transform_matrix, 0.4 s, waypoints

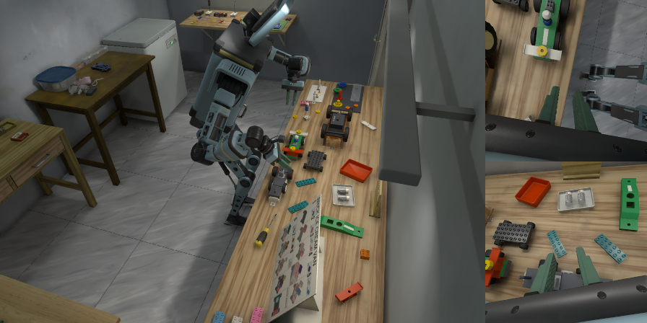R 373 -493 154, 67 15 -72, 22 -98 0, 32. L 318 -1 169, -3 -37 -93, -99 10 0, 23. Base. Camera 488 -1629 1127, -21 74 -64, 97 24 -4
right matrix: 0.706 0.217 0.674 0.373 0.157 -0.976 0.150 -0.493 0.691 0.000 -0.723 0.154; gripper: 0.032
left matrix: -0.095 -0.995 -0.034 0.318 -0.923 0.101 -0.371 -0.001 0.373 -0.004 -0.928 0.169; gripper: 0.023
base: 0.000 0.000 0.000

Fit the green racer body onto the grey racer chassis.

right matrix: 0.706 0.217 0.675 0.372 0.157 -0.976 0.150 -0.493 0.691 0.000 -0.723 0.154
left matrix: -0.096 -0.995 -0.034 0.317 -0.923 0.101 -0.371 -0.001 0.372 -0.004 -0.928 0.169
base: -0.002 -0.022 0.000
